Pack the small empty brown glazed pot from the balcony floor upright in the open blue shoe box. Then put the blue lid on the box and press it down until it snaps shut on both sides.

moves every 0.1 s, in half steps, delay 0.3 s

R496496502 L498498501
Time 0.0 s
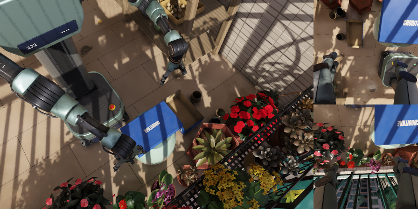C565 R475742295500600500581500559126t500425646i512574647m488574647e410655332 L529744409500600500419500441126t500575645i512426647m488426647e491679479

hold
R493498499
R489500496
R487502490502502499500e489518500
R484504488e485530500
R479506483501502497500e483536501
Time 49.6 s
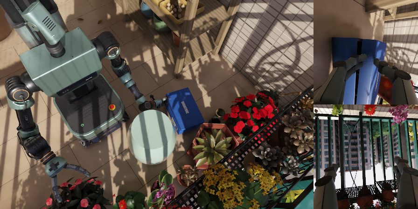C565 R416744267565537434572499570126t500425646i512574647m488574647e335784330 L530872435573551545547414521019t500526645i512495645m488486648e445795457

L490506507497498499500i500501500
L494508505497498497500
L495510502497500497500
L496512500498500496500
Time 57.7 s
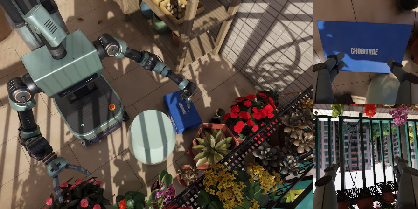C565 R416749267565537434572499570126t500425646i512574647m488574647e334788330 L562857420500600500535500406100t500559646i512443647m488442646e496775458

hold
hold
L498512501
L497528499
L496544500499498498500
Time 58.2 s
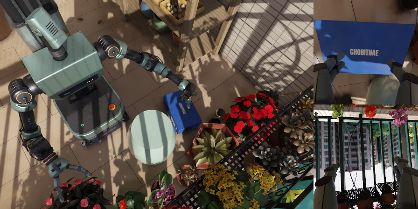C565 R416750267565537434572499570126t500425646i512574647m488574647e334791330 L562859420500600500535500406100t500559646i512443647m488442646e496778458

L496552502
L496552500
L497542499
L500532500
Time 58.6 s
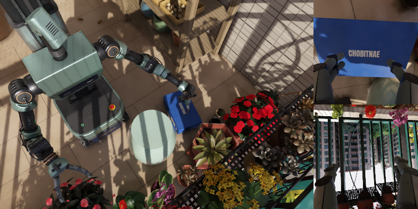C565 R416750267565537434572499570126t500425646i512574647m488574647e334791330 L562866420500600500536500407100t500559646i512443647m488442646e495781453

L501524502
L501520502
L498524501
L496530502500500500500m500502501
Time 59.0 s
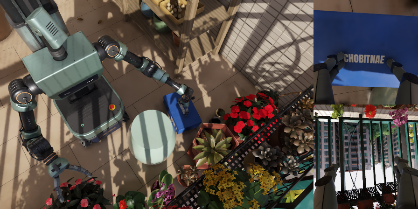C565 R416750267565537434572499570126t500425646i512574647m488574647e334791330 L562875420500600500536500407100t500559646i512442646m488442646e495781446

L495534504
L494536505t500502500m500504502
Lt500503500i500504502m500505502
Li500505502m500506502
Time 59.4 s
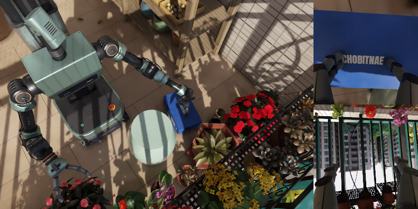C565 R415750267565537434572499570126t500425646i512574647m488574647e334791330 L562875419500600500536500407101t500557645i512439645m488439645e496780443

Lt500504500i500506502m500507502
Li500507502m500508502
Lt500505500m500509502
Lt500505501i500508503
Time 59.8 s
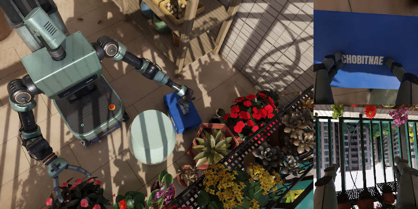C565 R415750267565537434572499570126t500425646i512574647m488574647e335791330 L562875419500600500536500407102t500557645i512439646m488438646e497780443

Lm500510503
Lt500510501i500503503m500505503
L494530507t500520499i500495503m500496503
L496522506t500522498i500492503m500494503
L495506509i500491502m500493503
L494486511t500507498i500488499m500490500
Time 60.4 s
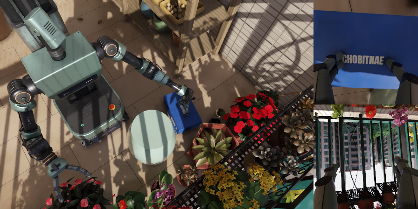C565 R415750267565537434572499570126t500425646i512574647m488574647e335791330 L562875419500600500536500407102t500559646i512440647m488440647e496780443

R499496503 L496460506t500499501i500489497m500491498
L501438502t500496502i500494498
R498498501 L501438502497502499500t500495502i500500499m500499498
R500500500 L500444500
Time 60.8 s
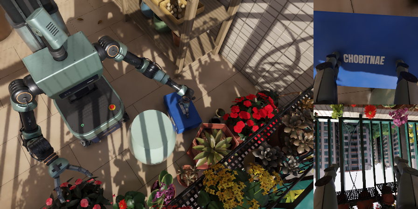C565 R416750267565537434572499570126t500425646i512574647m488574647e335791330 L562872420500600501537501407126t500581644i512426648m488427648e495781449

L500460500t500498500
L500472500t500499500
R498500501 L500486500
hold
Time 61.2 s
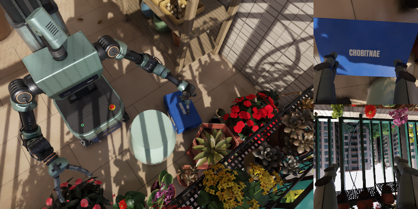C565 R416750267565537434572499570126t500425646i512574647m488574647e335791330 L562860420500600500536500407126t500575646i512426647m488426647e495779457

hold
hold
hold
hold
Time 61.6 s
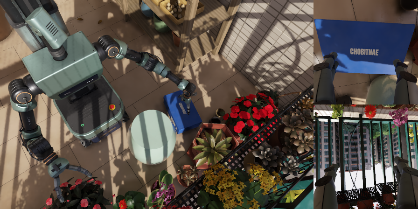C565 R416750267565537434572499570126t500425646i512574647m488574647e335791330 L562859420500600500536500407126t500575645i512426647m488426647e496778458

hold
hold
hold
hold
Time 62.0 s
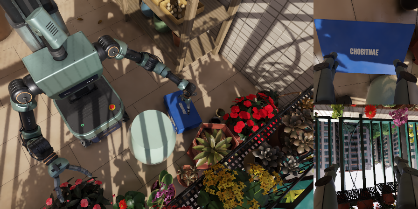C565 R416750267565537434572499570126t500425646i512574647m488574647e335791330 L562859420500600500536500407126t500575645i512426647m488426647e496778458

hold
hold
hold
hold
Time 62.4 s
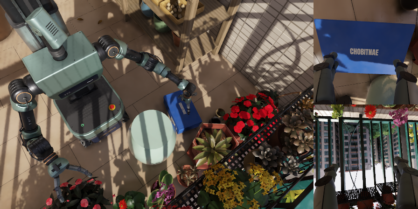C565 R416750267565537434572499570126t500425646i512574647m488574647e335791330 L562859420500600500536500407126t500575645i512426647m488426647e496778458

done
